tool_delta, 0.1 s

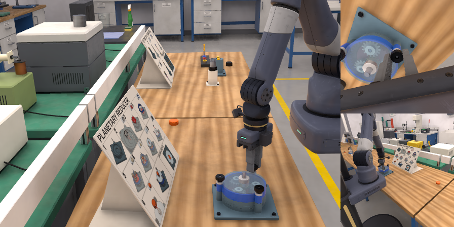R 224 566 1038, 1 100 0, 70 0 71, 25. Base. Camera 655, -1 36 93, 100 3 0

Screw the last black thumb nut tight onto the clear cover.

R501500499500501554490 B500500500
